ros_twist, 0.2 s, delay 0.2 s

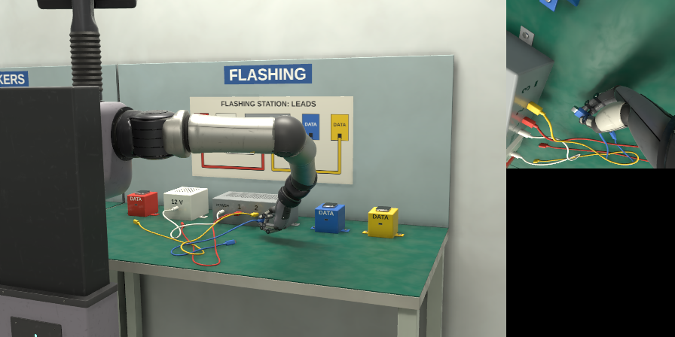R 475 -250 49, 30 92 -24, -14 -21 -97, 2, tips 12 33 104, 20 47 105, 6 48 106, -8 32 49. Base. Camera -1080 -850 452, 92 37 -15, 37 -93 -2

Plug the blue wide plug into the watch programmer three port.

twist: {linear: {x: 0.004, y: 0.000, z: 0.000}, angular: {x: 0.00, y: 0.00, z: 0.00}}
gripper: {position: 0.000}
thumb: {thumb_x: 0.000, thumb_y: 0.000, thumb_z: 0.000}
index: {index_x: 0.000, index_y: 0.000, index_z: 0.000}
middle: {middle_x: 0.000, middle_y: 0.000, middle_z: 0.000}
ring: {ring_x: 0.000, ring_y: 0.000, ring_z: 0.000}
cmd_vel: {linear: {x: 0.000, y: 0.000}, angular: {z: 0.00}}
